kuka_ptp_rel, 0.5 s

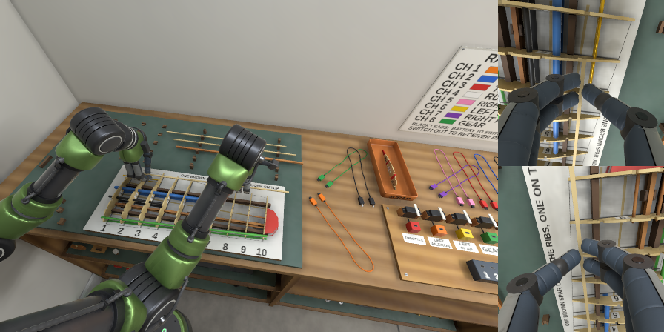R joints 18 18 108 18 -91 156, 572 -345 93, -5 0 -100, -98 -20 5, 0, tips 0 -9 146, 12 8 148, -12 9 146. L joints -38 19 105 -28 -97 -141, 508 -52 92, -5 0 -100, 98 20 -5, 0, tips 0 9 145, 12 -8 147, -12 -8 147. Torso joints 619. Base. Camera 224 -458 650, 59 17 -79, 33 -94 4

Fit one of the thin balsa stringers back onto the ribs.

R: PTP_REL {A1 1.49, A2 -11.94, A3 15.28, A4 1.21, A5 -3.75, A6 -0.37}
R: GRIP(0.0)
L: PTP_REL {A1 -6.29, A2 -10.34, A3 13.90, A4 -3.49, A5 -5.93, A6 2.95}
L: GRIP(0.0)
